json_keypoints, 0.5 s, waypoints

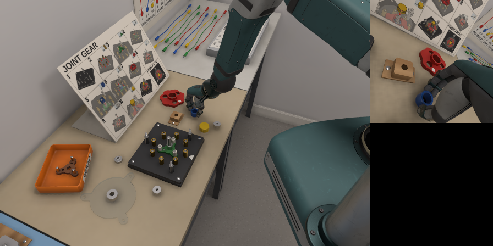R 567 248 21, 0 0 -100, 91 42 0, 25, tips 15 26 124, 24 67 126, 7 66 125. Base. Camera -177 401 733, 69 -11 -72, -15 -99 1
{"arm": {"points": [567.1, 248.3, 140.7, 546.8, 238.8, 20.7, 587.9, 257.6, 20.7], "thumb": [15.4, 26.1, 123.9], "index": [23.7, 66.6, 125.6], "middle": [6.7, 65.8, 125.0]}, "base": [0.0, 0.0, 0.000]}

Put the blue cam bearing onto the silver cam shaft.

{"arm": {"points": [560.6, 251.8, 168.8, 547.9, 245.6, 48.7, 573.7, 257.7, 48.8], "thumb": [15.9, 32.2, 123.1], "index": [23.8, 62.2, 124.6], "middle": [6.2, 62.0, 124.7]}, "base": [0.0, 0.0, 0.001]}
